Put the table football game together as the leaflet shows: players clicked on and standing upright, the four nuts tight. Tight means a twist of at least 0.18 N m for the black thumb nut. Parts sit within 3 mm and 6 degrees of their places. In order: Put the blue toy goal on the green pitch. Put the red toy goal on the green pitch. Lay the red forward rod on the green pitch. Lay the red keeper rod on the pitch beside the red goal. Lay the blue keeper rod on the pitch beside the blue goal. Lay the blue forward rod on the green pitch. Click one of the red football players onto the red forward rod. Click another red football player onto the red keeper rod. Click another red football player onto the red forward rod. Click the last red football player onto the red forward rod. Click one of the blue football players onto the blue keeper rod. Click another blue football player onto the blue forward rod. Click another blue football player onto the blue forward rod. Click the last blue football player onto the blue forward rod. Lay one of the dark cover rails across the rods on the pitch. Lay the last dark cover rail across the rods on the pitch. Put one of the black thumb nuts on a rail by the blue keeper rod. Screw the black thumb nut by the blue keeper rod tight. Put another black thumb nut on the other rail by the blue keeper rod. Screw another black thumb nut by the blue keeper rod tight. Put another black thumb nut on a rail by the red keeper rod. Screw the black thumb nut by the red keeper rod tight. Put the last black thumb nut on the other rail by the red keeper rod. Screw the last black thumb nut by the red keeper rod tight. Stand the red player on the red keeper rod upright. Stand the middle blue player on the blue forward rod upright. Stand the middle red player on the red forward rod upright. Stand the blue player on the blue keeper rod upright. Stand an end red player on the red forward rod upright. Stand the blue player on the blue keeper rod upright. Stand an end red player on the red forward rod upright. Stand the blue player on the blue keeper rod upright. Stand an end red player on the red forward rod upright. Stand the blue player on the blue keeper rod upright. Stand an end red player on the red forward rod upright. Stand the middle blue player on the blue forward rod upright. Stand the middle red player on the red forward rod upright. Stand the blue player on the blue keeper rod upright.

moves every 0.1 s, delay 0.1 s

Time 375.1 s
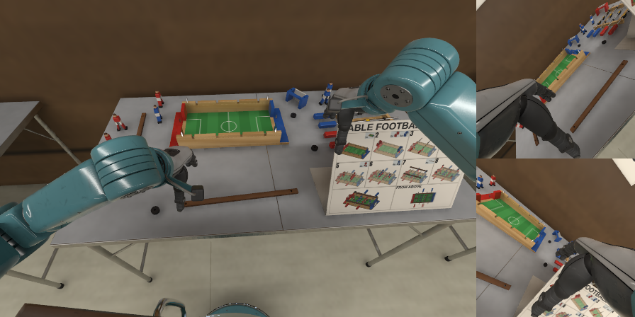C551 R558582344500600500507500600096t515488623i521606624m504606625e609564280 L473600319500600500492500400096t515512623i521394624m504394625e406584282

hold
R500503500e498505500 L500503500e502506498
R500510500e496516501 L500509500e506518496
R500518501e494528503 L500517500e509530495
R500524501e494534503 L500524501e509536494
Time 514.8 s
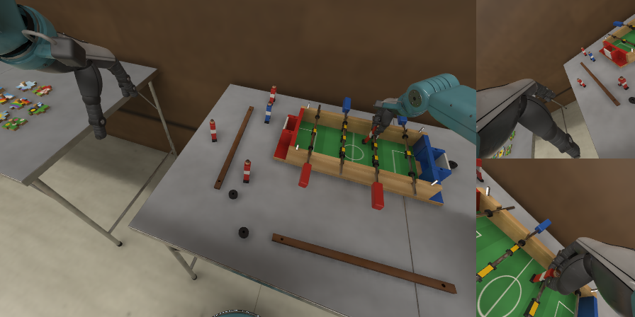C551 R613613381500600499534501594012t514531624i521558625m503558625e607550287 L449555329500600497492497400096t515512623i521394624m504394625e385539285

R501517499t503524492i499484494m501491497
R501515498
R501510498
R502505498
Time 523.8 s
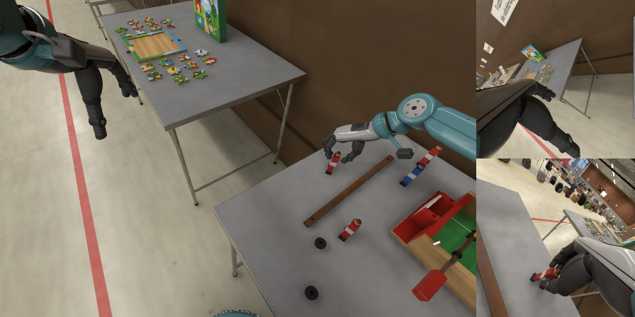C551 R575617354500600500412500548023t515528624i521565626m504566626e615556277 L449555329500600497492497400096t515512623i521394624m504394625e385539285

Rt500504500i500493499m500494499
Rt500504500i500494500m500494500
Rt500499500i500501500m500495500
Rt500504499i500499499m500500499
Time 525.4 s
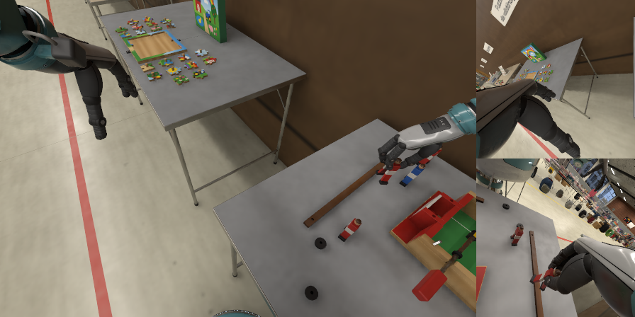C551 R605597327500600501400500499013t515532624i521559625m505560625e629546261 L449555329500600497492497400096t515512623i521394624m504394625e385539285

R544489459499478500500
R544489459499479500500
R543489460499479500500e508489483
R543491459499478499500e507489484
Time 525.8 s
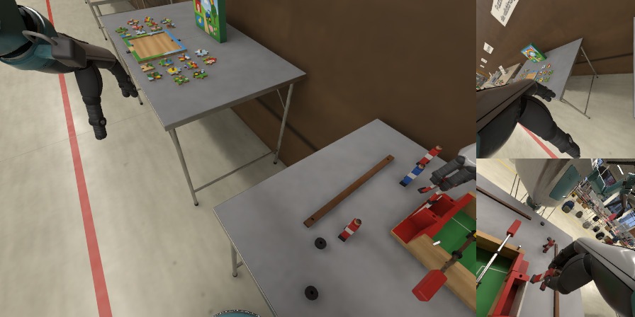C551 R621593312500600501404500473013t515532624i521559625m505560625e633542253 L449555329500600497492497400096t515512623i521394624m504394625e385539285

R541496462499480499500
R536505466499482500500
R527513475499487500500
R517519485499492500500
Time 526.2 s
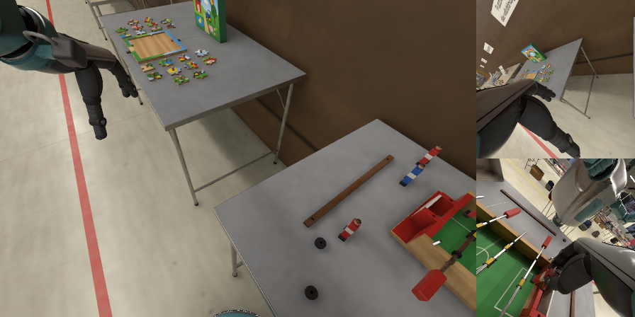C551 R636594298499600501414500450013t515532624i521559625m505560625e635541248 L449555329500600497492497400096t515512623i521394624m504394625e385539285

R508516493499496499500
R502509497
R500502500
hold
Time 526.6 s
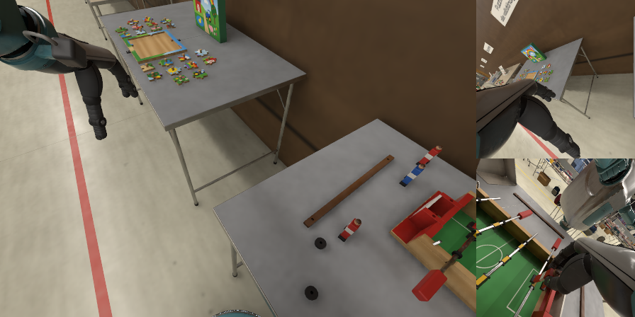C551 R638598296500600500415500447013t515532624i521559625m505560625e635542248 L449555329500600497492497400096t515512623i521394624m504394625e385539285

hold
R500500500
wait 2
R501503500499501499500
R501506500497503498500
R500511500
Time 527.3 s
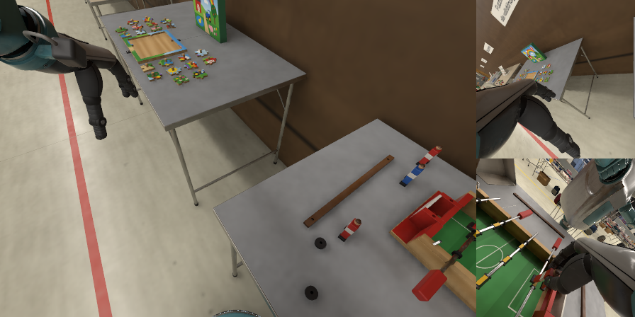C551 R638600296502600497414500449013t515532624i521559625m505560625e635542249 L449555329500600497492497400096t515512623i521394624m504394625e385539285

R500515500499501499500
R500516500t502514496i499490496
R500514500
R500510500
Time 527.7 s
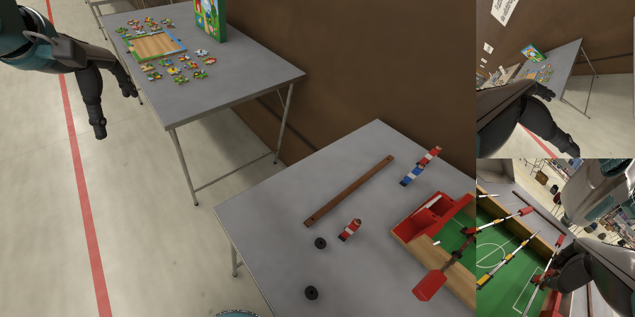C551 R638606296502600497414500449013t515531624i521559625m505560625e634545250 L449555329500600497492497400096t515512623i521394624m504394625e385539285

R500506500
R499504499
R499503499
R499502499
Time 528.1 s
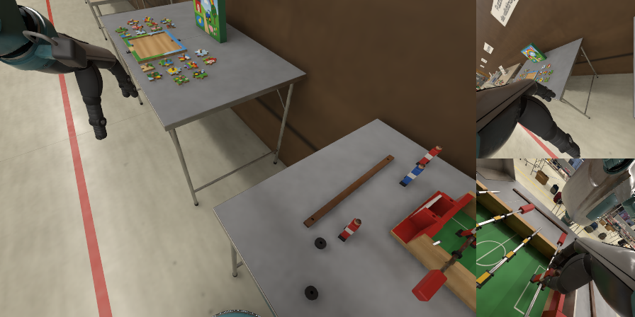C551 R638608296502600497414500449013t515531624i521559625m505560625e634545250 L449555329500600497492497400096t515512623i521394624m504394625e385539285

R499501499
hold
R499500500
R500500501
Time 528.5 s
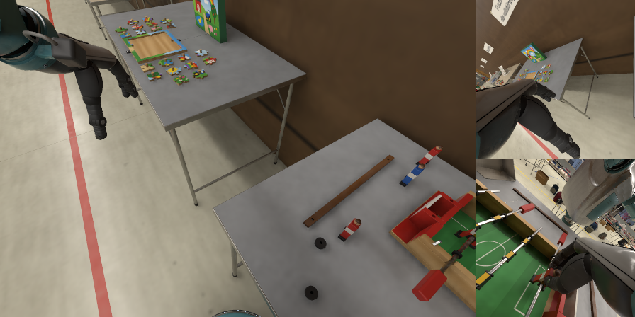C551 R638608296502600497414501449013t515531624i521559625m505560625e634545249 L449555329500600497492497400096t515512623i521394624m504394625e385539285

R501501501
R501502501
R501504500
R501505500
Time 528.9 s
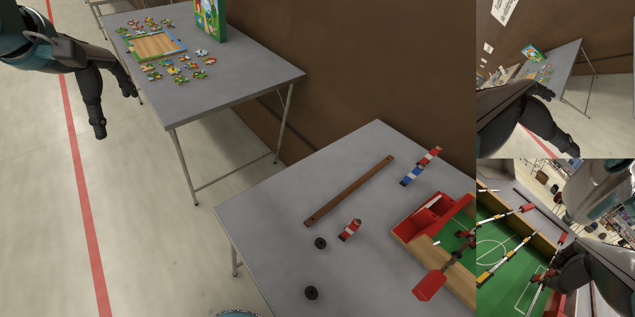C551 R638609296502600497414500449013t515531624i521559625m505560625e634546250 L449555329500600497492497400096t515512623i521394624m504394625e385539285

R500506500
R500506500
R501505500
R501503500
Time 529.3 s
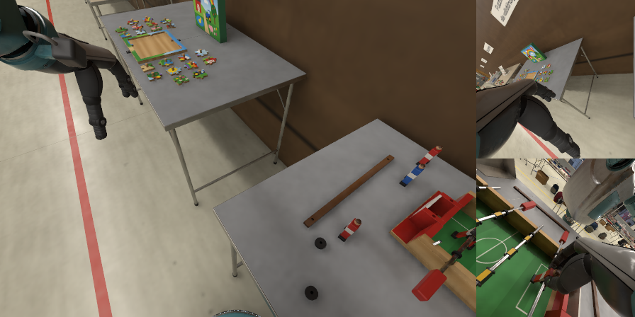C551 R638612296502600497414500449013t515531624i521559625m505560625e634547251 L449555329500600497492497400096t515512623i521394624m504394625e385539285

hold
hold
R500502500t503518495i499488496m500494498
R500504501t503522492i499485494m500492497
R500507501t503523492
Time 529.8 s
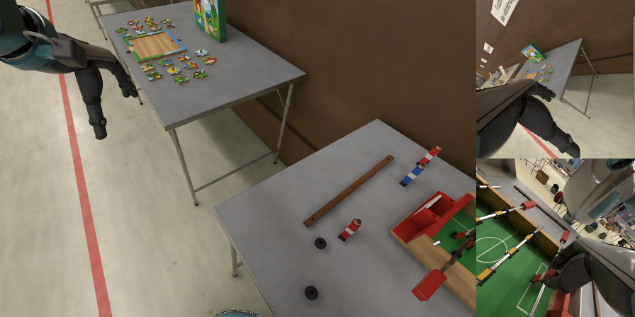C551 R638612296502600497414500449013t516532624i521559625m505560625e633547251 L449555329500600497492497400096t515512623i521394624m504394625e385539285

R500509500t503524491i499483493m500491496
R500513500
R501516501m500492497
R501515501t502524491i500484494
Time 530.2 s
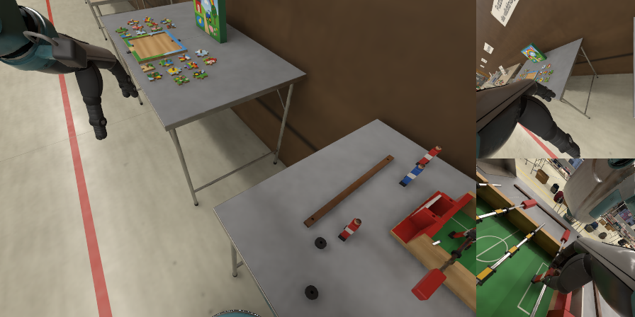C551 R639614297502600497414500449012t516532624i520559625m504559624e634548252 L449555329500600497492497400096t515512623i521394624m504394625e385539285

R501514501
R501508501
R500503501
R500500501
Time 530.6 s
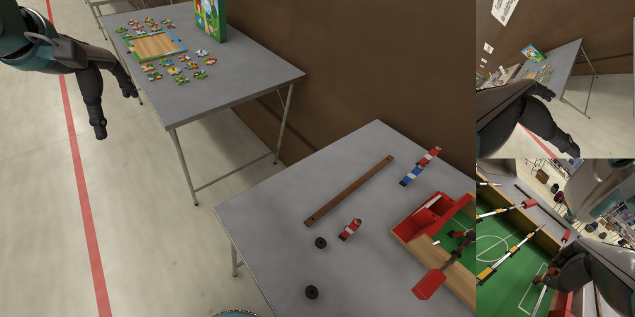C551 R639613296502600497414500449012t516532624i522559625m504559625e633548251 L449555329500600497492497400096t515512623i521394624m504394625e385539285

R500498501
hold
hold
hold
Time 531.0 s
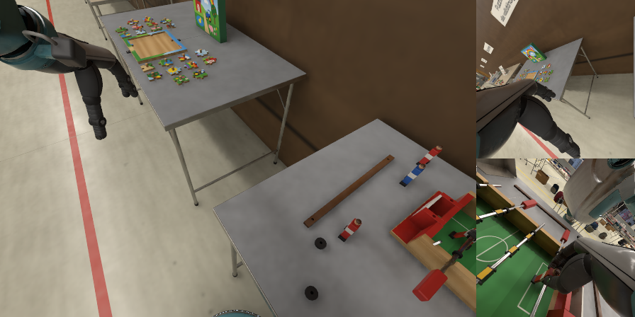C551 R638613296502600497414500449013t516532624i522559625m504559625e633547251 L449555329500600497492497400096t515512623i521394624m504394625e385539285

R500499500t501513496i499492497m500496498
Rt500501500i500500501m500499500
Rt500499500i500501500m500501500
Rt500499500i500501500m500502500
Rt500499499i500502499m500502499
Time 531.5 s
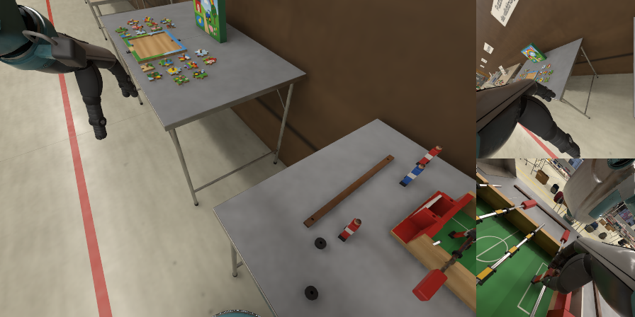C551 R638613296502600497414500449017t516529625i522560626m504561625e633547251 L449555329500600497492497400096t515512623i521394624m504394625e385539285

Rt500498500i500503500m500503500
Rt500492500i500509500m500509500
Ri499509500
Rt499496500m500506500
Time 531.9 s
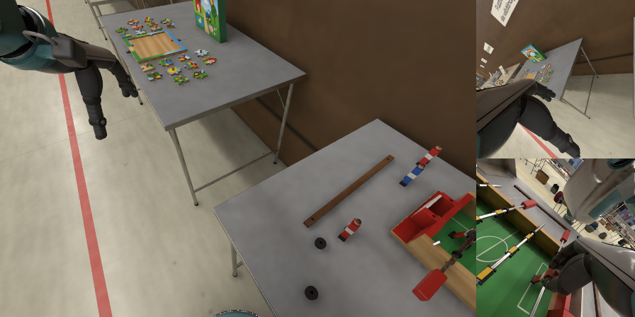C551 R638613296502600497414500449028t516525624i522567626m504567625e633547251 L449555329500600497492497400096t515512623i521394624m504394625e385539285

hold
hold
hold
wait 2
R500493500
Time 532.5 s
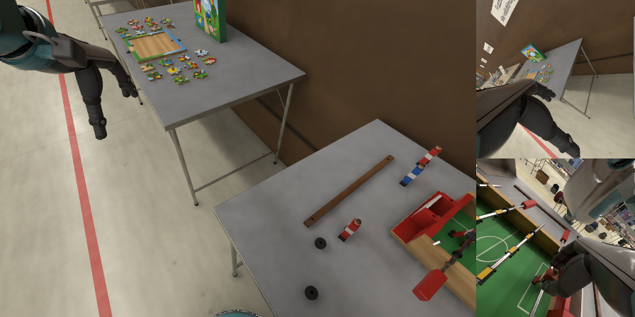C551 R638613296502600497414500449034t515522624i521571625m504571625e633547251 L449555329500600497492497400096t515512623i521394624m504394625e385539285

R500480500
R502472507501505501500
R504473517503513502500e500491507
R507481528504520502500
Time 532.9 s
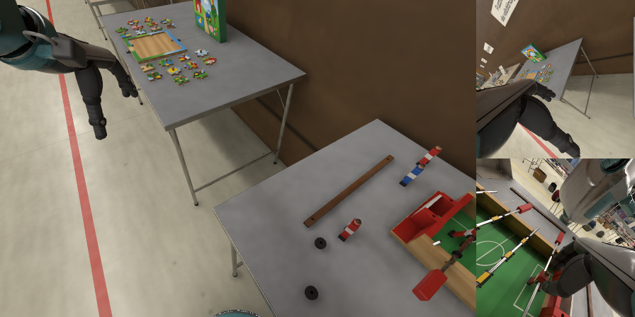C551 R639603300501600499410500457034t515522624i521571625m504571625e634544251 L449555329500600497492497400096t515512623i521394624m504394625e385539285

R509492535506525502500
R509500538507528502500
R509503538508528501500
R508504539508528500500
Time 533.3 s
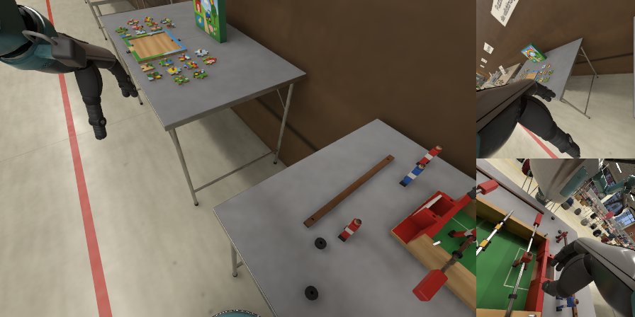C551 R643601315499600508400500494034t515522624i521571625m504571625e631545259 L449555329500600497492497400096t515512623i521394624m504394625e385539285

R509505539508528499500
R509505539508528498500
R508504539508529498500
R508504539508529497500
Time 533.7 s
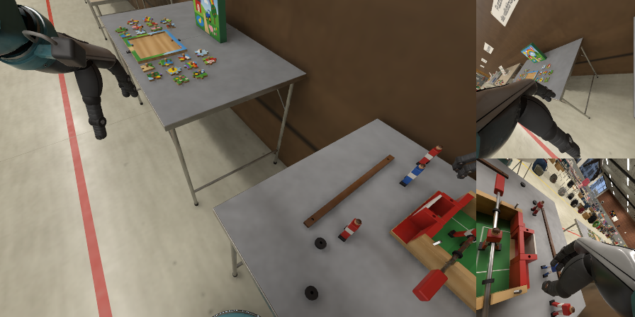C551 R646603332506598517406500535034t515522624i521571625m504571625e629547261 L449555329500600497492497400096t515512623i521394624m504394625e385539285

R508504540507528496500e500501500
R508504540507528495500e500500502
R508505540507528494500
R507505536506526494500
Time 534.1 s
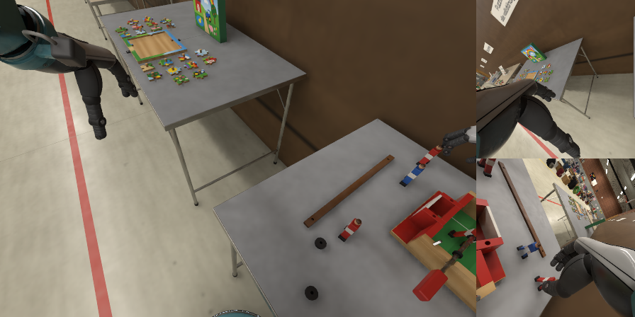C551 R651605351522595521431500573034t515522624i521571625m504571625e628547263 L449555329500600497492497400096t515512623i521394624m504394625e385539285

R505504533505522495500
R504503527504518496500
R503502520503514496500
R502501512502509497500
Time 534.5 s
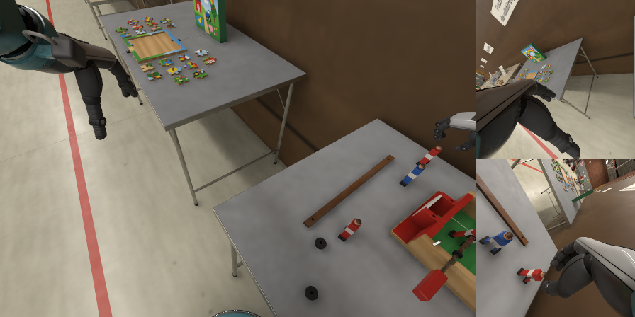C551 R653606361532593518451500587034t515522624i521571625m504571625e625548267 L449555329500600497492497400096t515512623i521394624m504394625e385539285

R501500506
hold
hold
hold
hold
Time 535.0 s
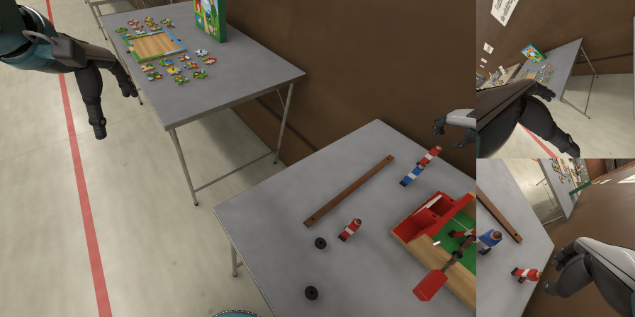C551 R653606362533593518452500588034t515522624i521571625m504571625e625548268 L449555329500600497492497400096t515512623i521394624m504394625e385539285

R500514499
R500527498499500500500
R499530498
R500523499
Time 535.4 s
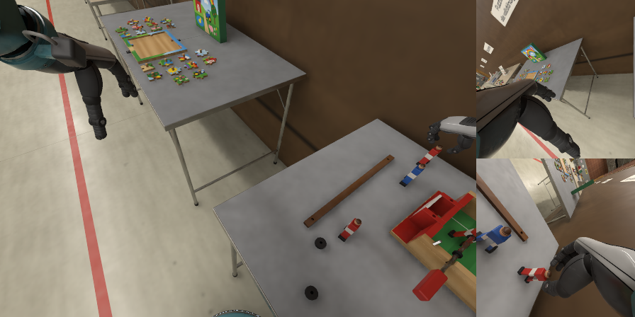C551 R653614361533593517452500588034t515522624i521571625m504571625e622552270 L449555329500600497492497400096t515512623i521394624m504394625e385539285

R500514500
hold
hold
hold
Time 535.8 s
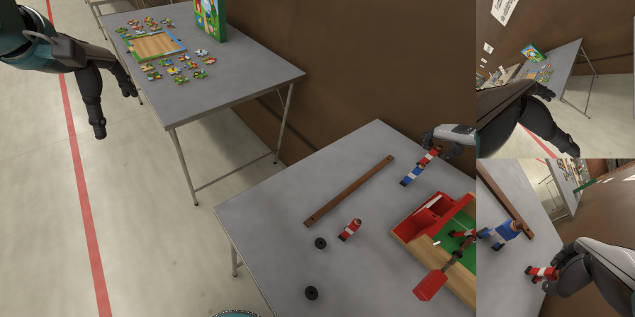C551 R653618361533593518452500588034t515522624i521571625m504571625e621554271 L449555329500600497492497400096t515512623i521394624m504394625e385539285

Rt500504500i500497500m500497500
Rt500506500i500495500m500495500
Ri500495500m500495500
Rt500505500i500495500m500495500
Rt500504500i500495500m500495500
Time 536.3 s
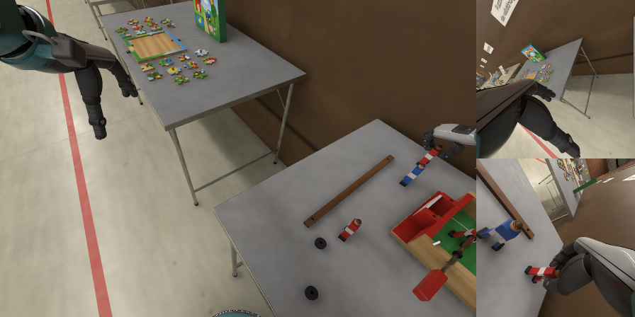C551 R653618361533593518452500588022t515528624i521565625m504565625e621554271 L449555329500600497492497400096t515512623i521394624m504394625e385539285

Rt500504500i500495500m500495500
Rt500504500i500495500m500495500
Rt500499500m500495500
Rt500504499i500498499m500499499
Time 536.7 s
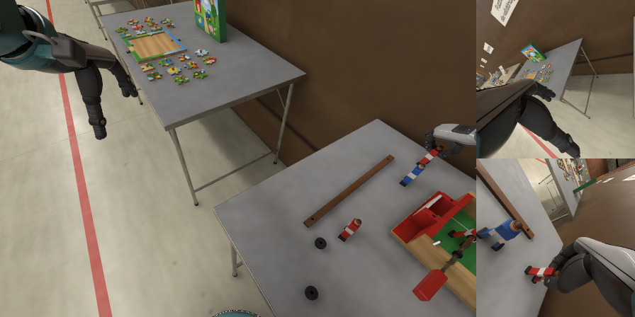C551 R653618361533593518452500588016t515530625i521561626m504560626e621554271 L449555329500600497492497400096t515512623i521394624m504394625e385539285

Rt501511497i499495498m500499499
Rt501518494i499492497m501498498
Ri499491497m501496498
R499498500i500490496m500494497
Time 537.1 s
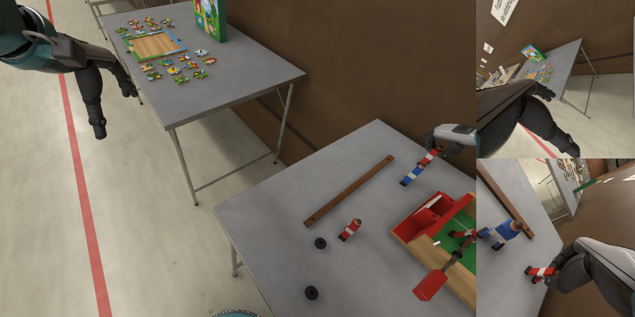C551 R653618361533593518452500588013t515533624i521561625m504561625e621554271 L449555329500600497492497400096t515512623i521394624m504394625e385539285

R500486500t502514496
R500471500m500494498
R500455500i499490497e513476488
R500445500e512471489
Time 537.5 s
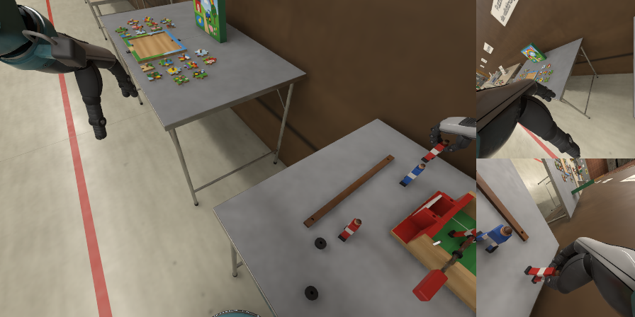C551 R653603361533593518453500588013t515532624i521560625m504561625e625549268 L449555329500600497492497400096t515512623i521394624m504394625e385539285

R500444500
R499451500
R500463500
R500473500
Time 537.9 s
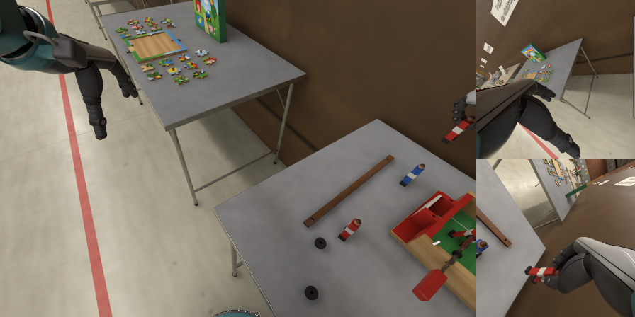C551 R653586361533593518452500588013t515532624i521560625m504561625e628540266 L449555329500600497492497400096t515512623i521394624m504394625e385539285

R500485500
hold
hold
hold
B497500496
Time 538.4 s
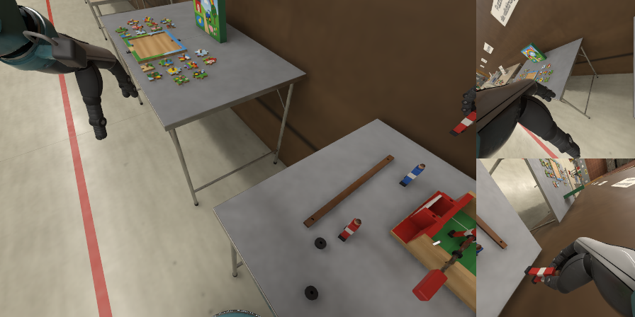C551 R653582361533593518452500588013t515532624i521560625m504561625e628538266 L449555329500600497492497400096t515512623i521394624m504394625e385539285

B490502485
B481503469
B471505454
B463507443
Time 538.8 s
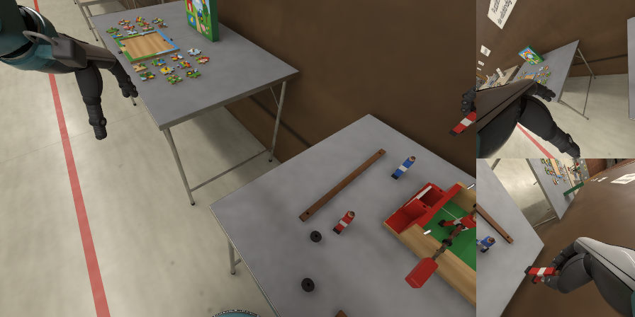C551 R653583361533593517453501588013t515532624i521560625m504561625e628538265 L449555329500600497492497400096t515512623i521394624m504394625e385539284

B459508436
B458508432
B458508433
B461508439
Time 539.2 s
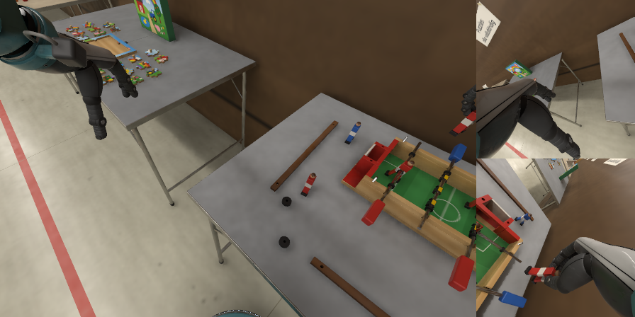C551 R653583361533593518452500588013t515532624i521560625m504561625e628538266 L449555329500600497492497400096t515512623i521394624m504394625e385539285

Rt500515495 B467507448
B476505461
B486502476
B495501491
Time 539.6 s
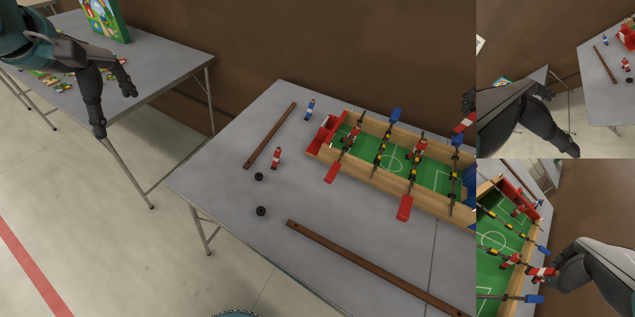C551 R653582361533593518452500588013t515533624i521560625m504561625e628538266 L449555329500600497492497400096t515512623i521394624m504394625e385539285

hold
hold
hold
hold
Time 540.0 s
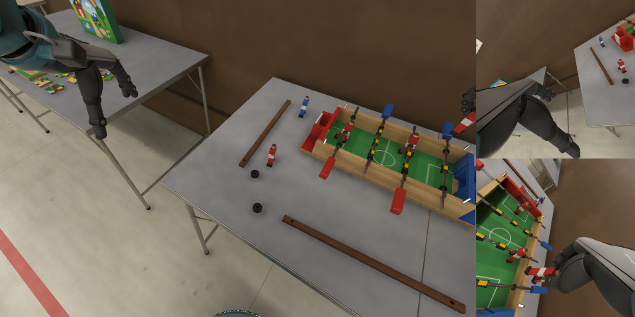C551 R653582361533593518452500588013t515533624i521560625m504561625e628538266 L449555329500600497492497400096t515512623i521394624m504394625e385539285

hold
hold
R495503500500507500500
R490508499500514500500
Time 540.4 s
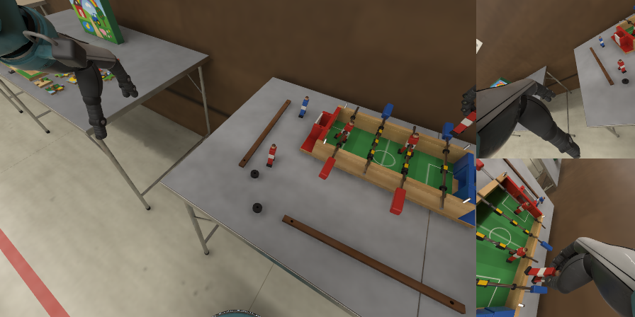C551 R652583361534593516456500590013t515533624i521560625m504561625e628538265 L449555329500600497492497400096t515512623i521394624m504394625e385539285

R484512499500522500500
R479515499500528500500
R476516500500531500500
R476517500500533500500
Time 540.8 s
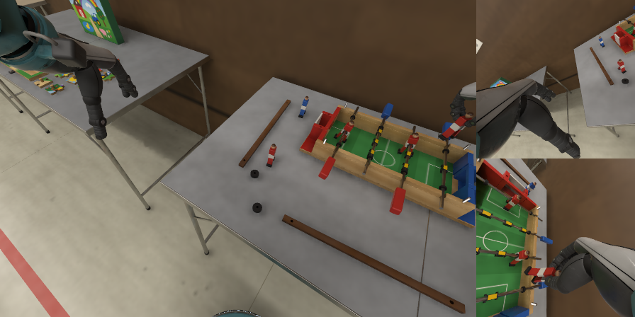C551 R644589360538593502492501600013t515533624i521560625m504561625e629539264 L449555329500600497492497400096t515512623i521394624m504394625e385539285

R477517500501533500500
R478516499501533500500
R480514499501529500500
R483512500500525500500
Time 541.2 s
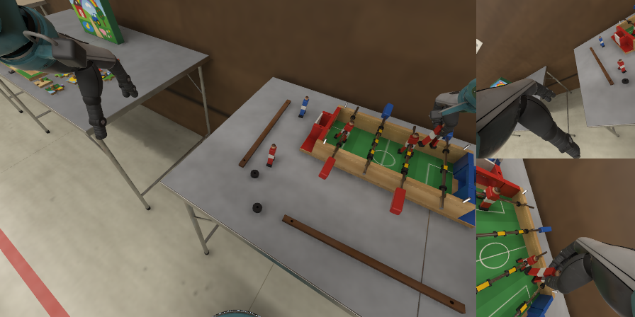C551 R636595359535593488533500595013t515533624i521560625m504561625e624542272 L449555329500600497492497400096t515512623i521394624m504394625e385539285

R487510499500519500500e486502518
R490507499500513500500
R496503500500507500500
hold
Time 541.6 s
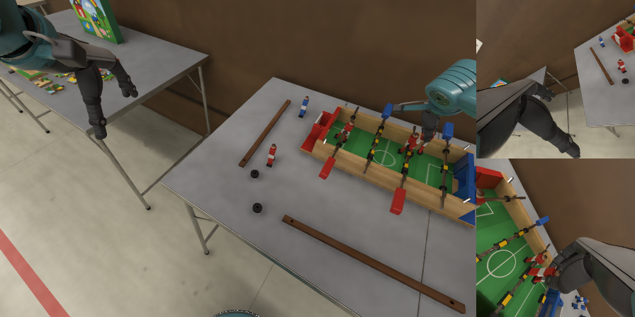C551 R631599359531593480555500584013t515533624i521560625m504561625e619543277 L449555329500600497492497400096t515512623i521394624m504394625e385539285

R500500500
hold
Rt502515496
hold
hold
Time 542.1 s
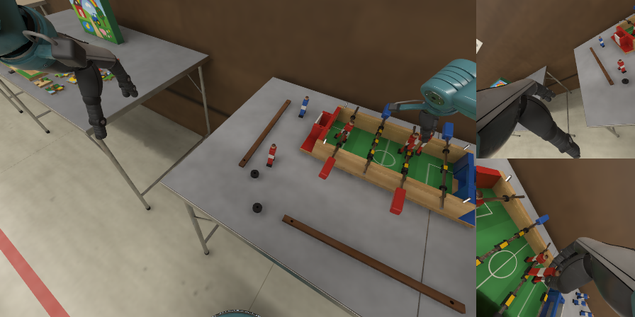C551 R630599359531593479556500583013t515532624i521560625m504561625e619543277 L449555329500600497492497400096t515512623i521394624m504394625e385539285

hold
R500503500
R500507499500500501500
R500513499
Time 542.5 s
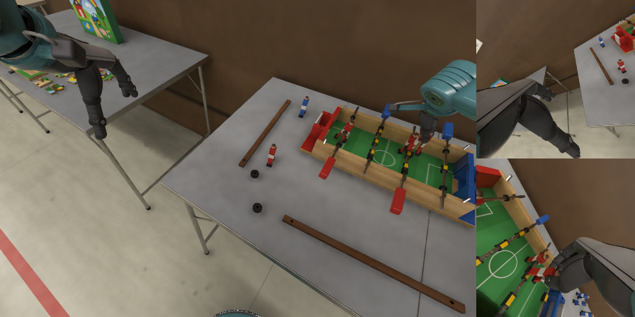C551 R630601358530593479555500583013t515533624i521560625m504561625e619544277 L449555329500600497492497400096t515512623i521394624m504394625e385539285

R500516500
R499516501
R499514500
R500510500
